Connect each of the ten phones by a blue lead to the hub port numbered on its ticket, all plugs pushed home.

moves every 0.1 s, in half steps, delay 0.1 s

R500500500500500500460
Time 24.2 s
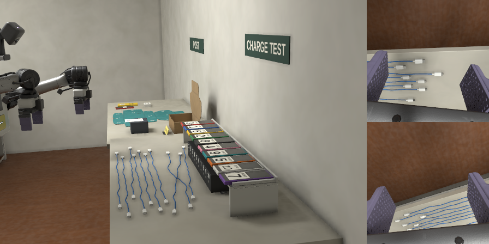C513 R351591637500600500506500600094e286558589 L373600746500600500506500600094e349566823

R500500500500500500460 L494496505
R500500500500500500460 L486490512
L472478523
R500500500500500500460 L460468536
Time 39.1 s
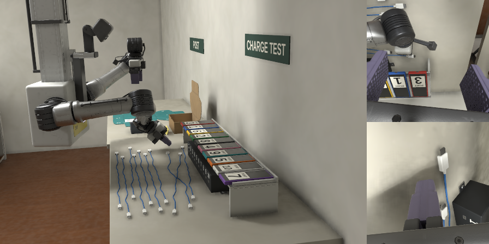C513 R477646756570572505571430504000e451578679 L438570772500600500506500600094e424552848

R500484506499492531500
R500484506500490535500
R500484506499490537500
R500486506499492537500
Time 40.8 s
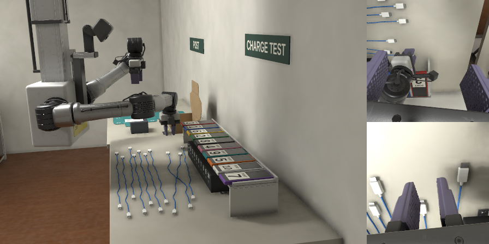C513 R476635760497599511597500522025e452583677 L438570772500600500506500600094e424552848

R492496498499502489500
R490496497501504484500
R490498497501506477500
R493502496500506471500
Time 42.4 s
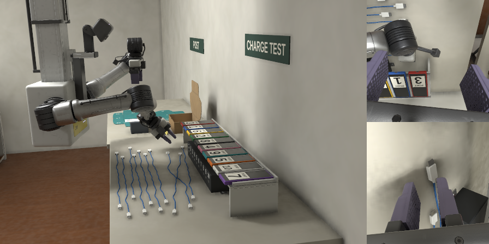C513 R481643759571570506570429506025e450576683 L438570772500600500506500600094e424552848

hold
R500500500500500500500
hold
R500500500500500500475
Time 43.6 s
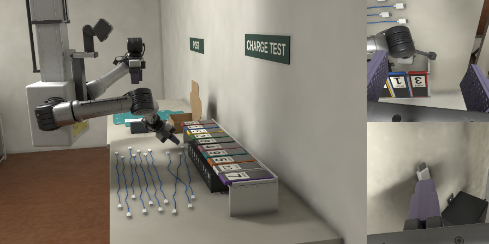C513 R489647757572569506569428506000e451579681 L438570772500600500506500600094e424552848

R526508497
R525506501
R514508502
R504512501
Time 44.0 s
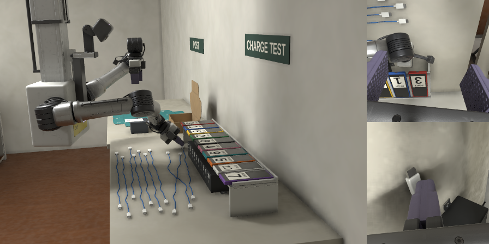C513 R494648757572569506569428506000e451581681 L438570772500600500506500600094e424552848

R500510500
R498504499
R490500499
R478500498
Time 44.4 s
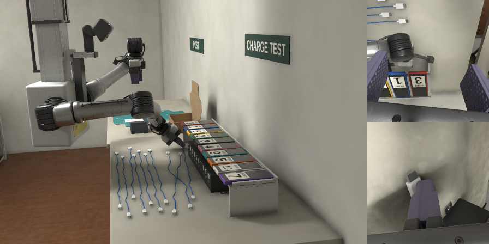C513 R494650757572569506569428506000e451582681 L438570772500600500506500600094e424552848

R470500497
R466500496
R465500498e499492502
R465500498e499488498
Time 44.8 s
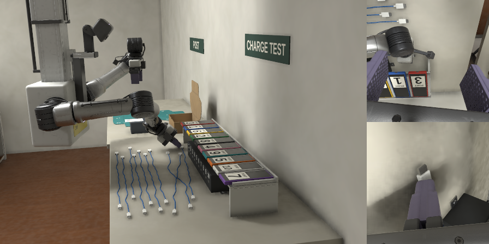C513 R487650756572569506569428506000e451580680 L438570772500600500506500600094e424551848

R465500498
R464500495499500502500
R468500497
R476498497
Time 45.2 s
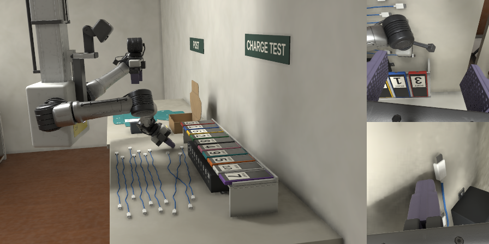C513 R479650755572570506569428506000e451579680 L438570772500600500506500600094e424552848

R487486500
R496474501499500502500
R499474504499496510500
R501480504500494521525
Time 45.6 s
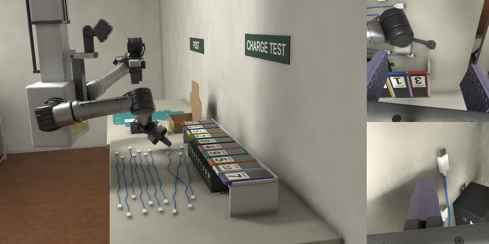C513 R477646755571571506570429506000e451576679 L438570772500600500506500600094e424552848

R501484504500492529500
R500484506498492535500
R500484508497490537500
R500484508499490537500
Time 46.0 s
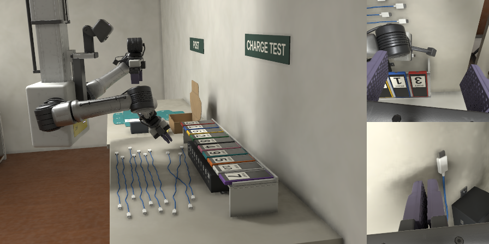C513 R477642757552585509584447511014e451575675 L438570772500600500506500600094e424552848

R500486506499492537500
R498486506497492537500
R498484508497490537500
R498482508499490537500
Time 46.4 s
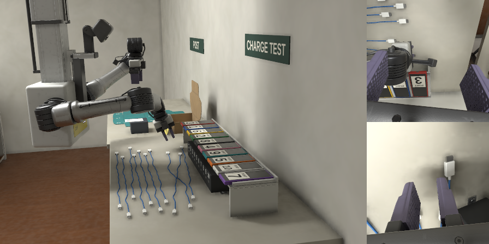C513 R476639758526596510594473518025e451577675 L438570772500600500506500600094e424552848

R498484506499492533500
R499488504498492529500
R499490504500494521500
R499494502500496515500
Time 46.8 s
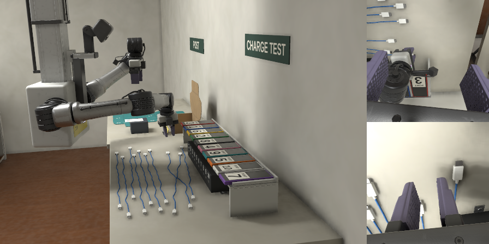C513 R476636759502599510597496524025e452580677 L438570772500600500506500600094e424552848

hold
hold
hold
R498498499499502496500
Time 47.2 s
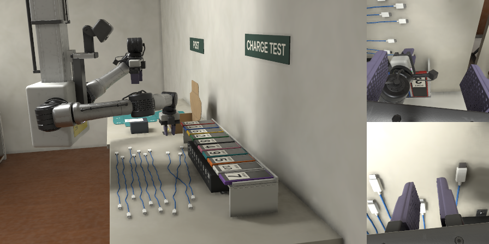C513 R476635759497599510597500526025e452581677 L438570772500600500506500600094e424552848

R496496499501502490500
R492496498501504484500
R490498497501506477500
R490500497503506470500
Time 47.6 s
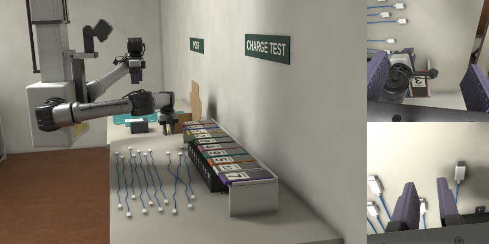C513 R475635759507599510597491523025e451577675 L438570772500600500506500600094e424552848

R494504498504506466500
R498506499502506465500
R502510499502508465500e496472507
R504512499502508465500
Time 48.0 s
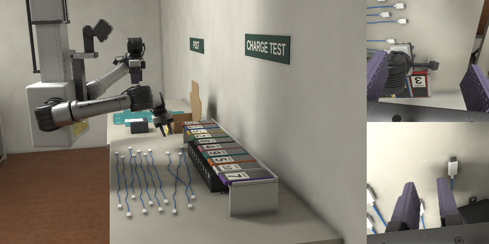C513 R474636759532594511592466518025e451572675 L438570772500600500506500600094e424552848

R506512500502506465500
R510514501502506465500
R513514500505508464500
R513516500505508464500
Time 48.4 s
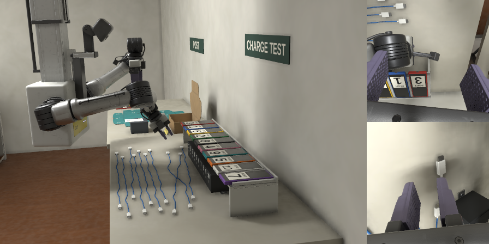C513 R476639759556582511581443513025e450570678 L438570772500600500506500600094e424552848

R512516502502506465500
R512516502501506469500
R512514502502506473500
R510510501502504480500
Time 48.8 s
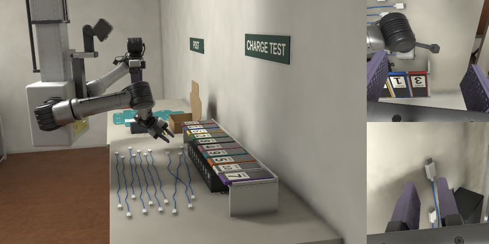C513 R479642759575565509565424508025e450573683 L438570772500600500506500600094e424551848

R506508500502502488500
R504504499
hold
hold
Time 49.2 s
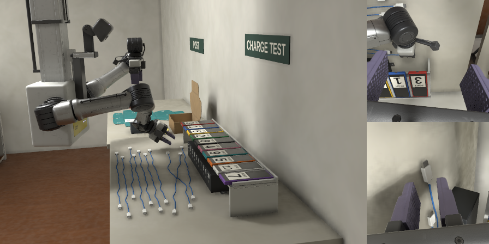C513 R480643759580559509559419506025e450575685 L438570772500600500506500600094e424551848

hold
R509504497500500500475
R519508493
R523510492
R523510492
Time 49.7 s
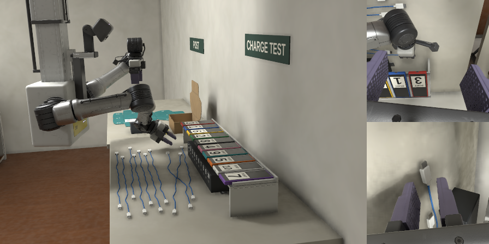C513 R482644758580559509559419506025e450576684 L438570772500600500506500600094e424552848

R525510493
R525510493
R525508493
R526508495e500500500
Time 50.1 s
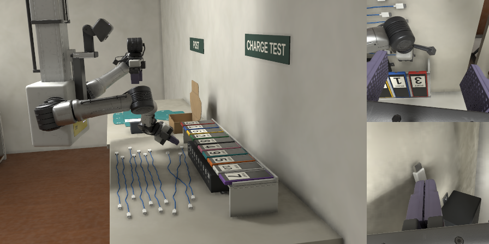C513 R488646757580559509559419506000e451577682 L438570772500600500506500600094e424552848

R531506501
R534504504
R532504503
R529502502
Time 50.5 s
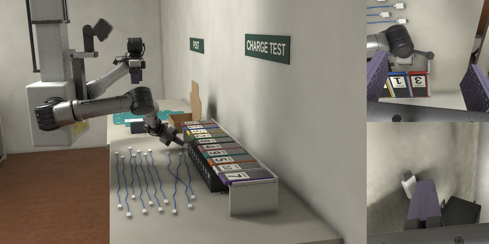C513 R495648757580559509559419506000e451579683 L438570772500600500506500600094e424551848

R516506503
R504512501
R498516499
R498514499
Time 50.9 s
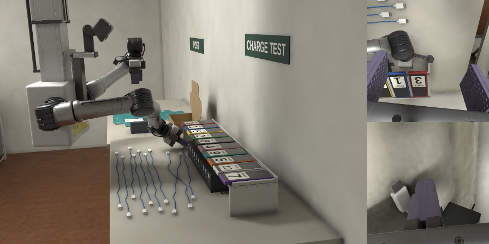C513 R498650757580559509559419506000e451581684 L438570772500600500506500600094e424551848

R500508500
R500502500
R490500499
R480498496
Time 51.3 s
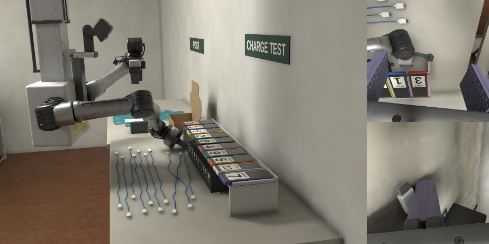C513 R497651757580559509559419506000e451581684 L438570772500600500506500600094e424551848

R472498496
R468500497
R465502498
R463504497500500500500
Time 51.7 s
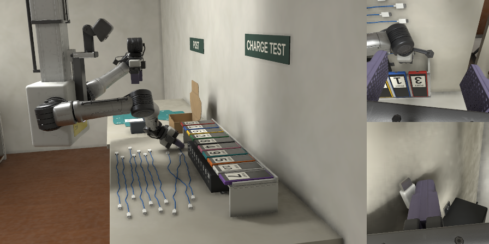C513 R492650756580559509558419506000e451580683 L438570772500600500506500600094e424551848

R461506497
R461506497
R466508496
R470506497e498492506
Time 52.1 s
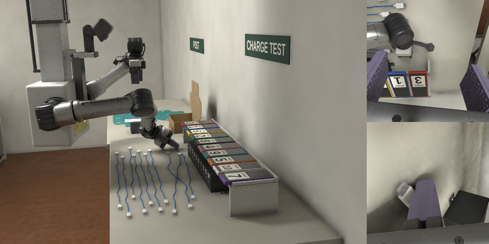C513 R485650755581558509558418506000e451579682 L438570772500600500506500600094e424551848

R479494500e498488506
R487482500499500504500
R496476501498498512500
R499478502498496520525
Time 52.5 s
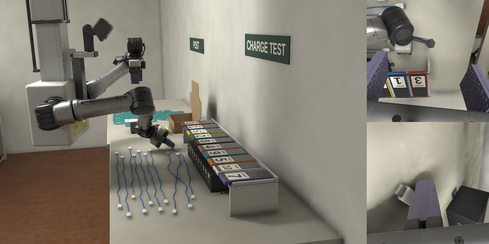C513 R481648755580560509559420507000e451576682 L437570772500600500506500600094e424551848

R498482506498494529500
R496486505498492535500
R494486507497490539500
R494486507497492539500
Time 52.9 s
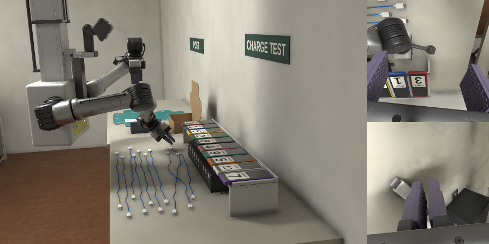C513 R480644756564576511576436511017e451572677 L438570772500600500506500600094e424551848

R494486507497492537500
R492486506497492537500
R493486504495492536500
R493484504495492536500
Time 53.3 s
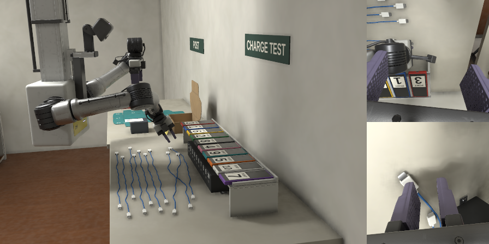C513 R479641758539591512590460518025e451572675 L438570772500600500506500600094e424551848

R493484504497490537500
R493484504497490537500
R493486504496492534500
R494486505498494529500
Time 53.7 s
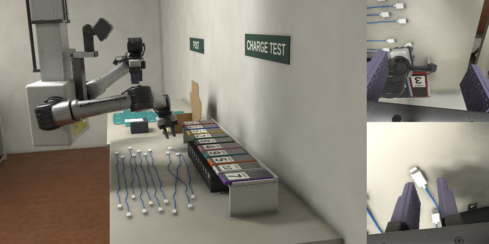C513 R477637758512599511596486525025e451576676 L438570772500600500506500600094e424551848

R497490503498496520500
R498494501498498514500
R498498501
hold
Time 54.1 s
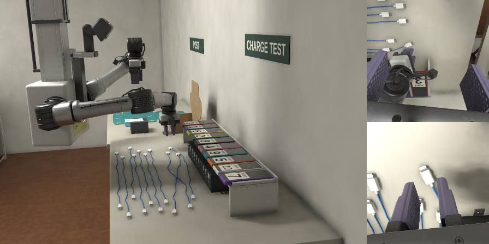C513 R476635759497599510596500527025e451578678 L438570772500600500506500600094e424551848

hold
hold
R501508496500496500500
R503516490500490500500
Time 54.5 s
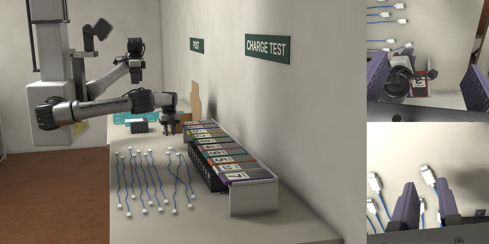C513 R476636759497599510596500529025e451578678 L438570772500600500506500600094e424551848

R505530485500484500500
R504540480500480500500
R504544478500476500500
R506542479500478500500
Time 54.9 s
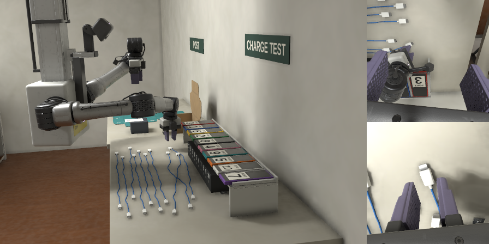C513 R477644755496599509591500542025e452583675 L438570772500600500506500600094e424551848

R505538485500484500500
R502532492500492500500
R501528498
R500524500
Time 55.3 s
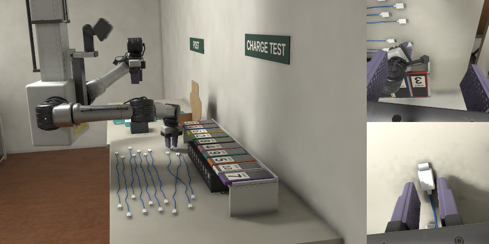C513 R478651753495599509587500549025e452588674 L438570772500600500506500600094e424551848

R500514500
hold
R500500500
R500500500500500500475
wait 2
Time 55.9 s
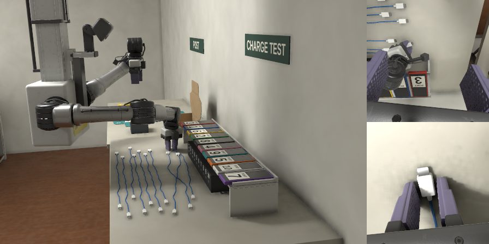C513 R478653753495599509587500549025e452589674 L438570772500600500506500600094e424551848

hold
hold
hold
hold
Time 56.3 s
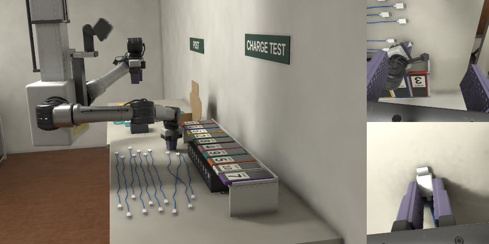C513 R478653753495599509587500549016e452589674 L438570772500600500506500600094e424551848

hold
R498486499
R495470494
R493458475500508500500
R491454453500518500500
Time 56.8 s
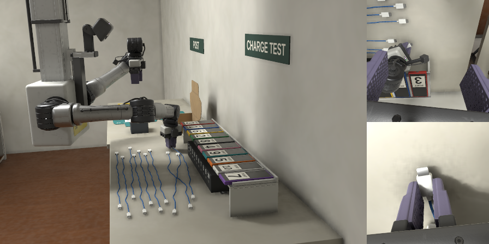C513 R477647751495599509588500547016e452585671 L438570772500600500506500600094e424551848

R488452430500528500500
R488452413500536500500e491452410
R488456407499540502500
R489458405499540502500
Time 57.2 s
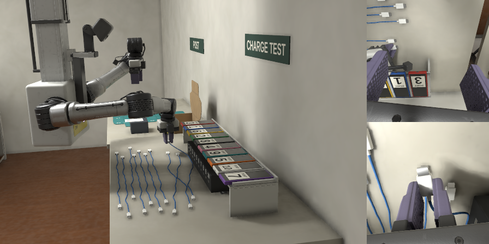C513 R474637733498599510597500524016e451576652 L438570772500600500506500600094e424552848

R489464403499538502500
R492472402499538502500
R494482400500538500500
R495490398500538500500e461480415
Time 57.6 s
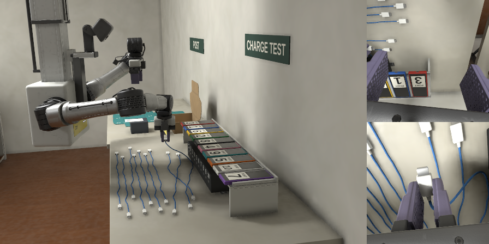C513 R472631712501599511600500495016e444571632 L438570772500600500506500600094e424551848

R497496397499538502500e456486416
R499502398499538502500
R500506396498538499500
R500506396498538499500
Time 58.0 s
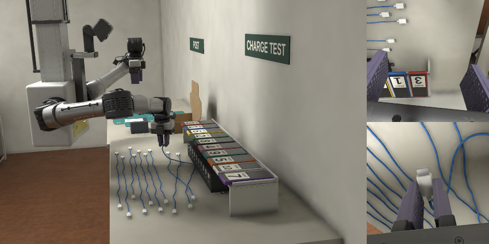C513 R472631690504599510594500466016e434569614 L438570772500600500506500600094e424552848

R500506396500540500500
R500506396500540500500
R500506396499538502500e442504441
R500506396498538501500e441506445
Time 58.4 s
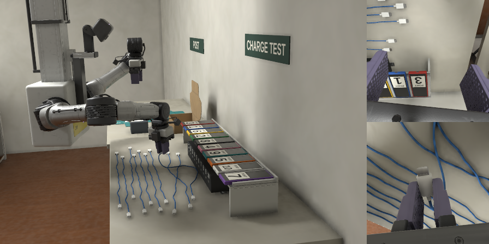C513 R472632667506599509580501440016e421571598 L438570772500600500506500600094e424551848

R502506396498538499500e440508449
R500508396500538500500e439512453
R503508399500538500500e442512458
R508510402500538500500e451514467
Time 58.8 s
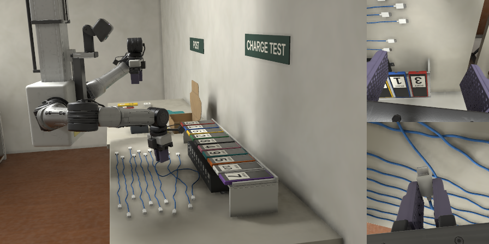C513 R472634644508599506560500420016e408574588 L437570772500600500506500600094e424552848

R519516408498538499500e465512477
R532526414498538499500
R549534421500538500500
R558540430500538500500
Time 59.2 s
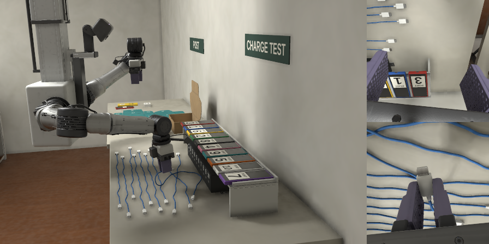C513 R479639625509600504534501406016e404577585 L437570772500600500506500600094e424551848

R563538448498532499500
R562530466498524499500
R552518486
R538510499
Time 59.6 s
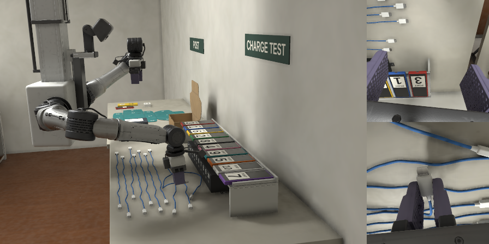C513 R491645617509600502517500401016e412580590 L438570772500600500506500600094e424551848

R520504504501500498500
R507500504
hold
hold
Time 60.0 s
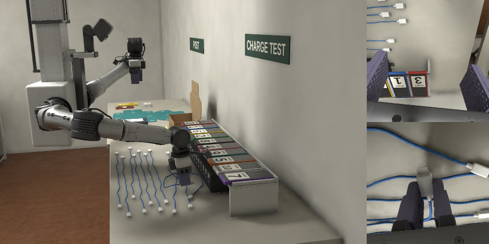C513 R494646617510599502516500401016e414580591 L438570772500600500506500600094e424551848

R514500502
R528500504
R543500509e537496530
R552500509
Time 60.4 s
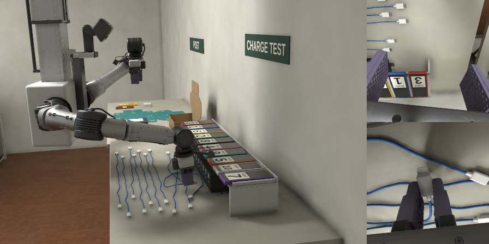C513 R499646618510599502516500401016e418580595 L438570772500600500506500600094e424551848

R548498508498500499500
R534500506
R524500505
R518500503
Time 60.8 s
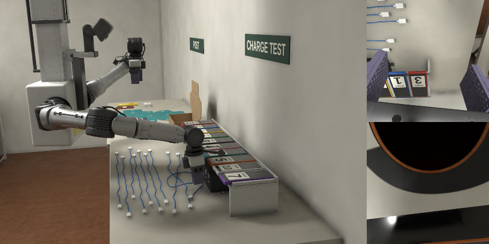C513 R507646619510599501516500401016e425581601 L438570772500600500506500600094e424551848

R516500503
R516500503
R513500504
hold
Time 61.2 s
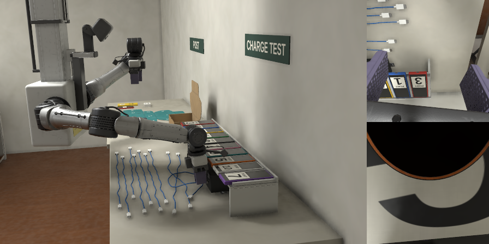C513 R509646619509600501516500401016e427582603 L437570772500600500506500600094e424551848

hold
R516500503
R522500504
R524502505
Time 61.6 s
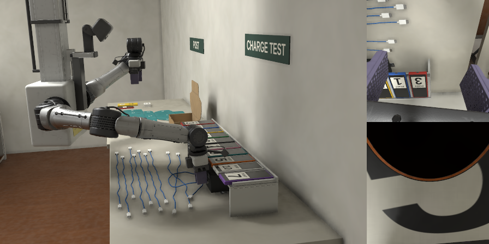C513 R510646619509600501516500401016e428582604 L437570772500600500506500600094e424551848

R524502505
R524502505
R522502504
R510502503
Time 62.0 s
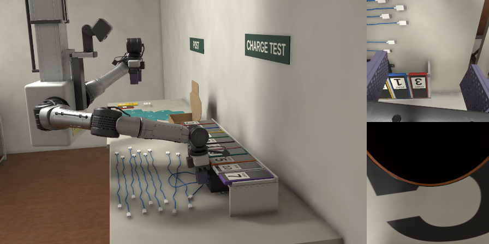C513 R510646620508600501516500401016e429582604 L437570772500600500506500600094e424551848

R498500501
R496500501
hold
hold
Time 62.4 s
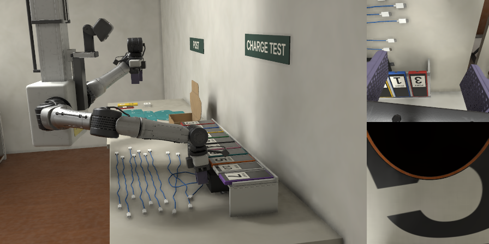C513 R510646620510599501516499401016e427582603 L438570772500600500506500600094e424551848

hold
R500500500500500500500
hold
hold
R498500499
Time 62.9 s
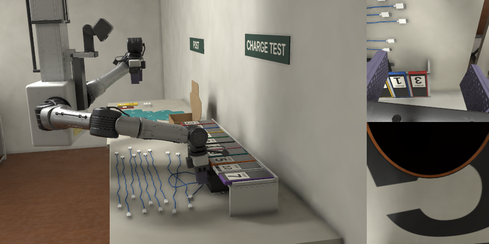C513 R510646620510599501516499401016e427582603 L438570772500600500506500600094e424551848

R498500499500500500510
R498500499500500500509
hold
hold
hold
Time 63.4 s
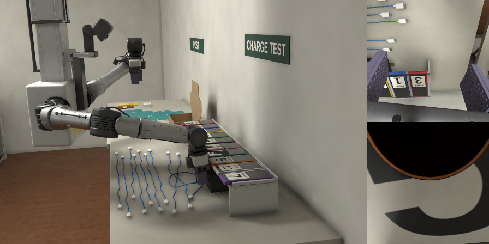C513 R510646619510599501516499401025e427582602 L437570772500600500506500600094e424551848

R496490499
R488476498
R479462506502496501500
R473454519502492501500
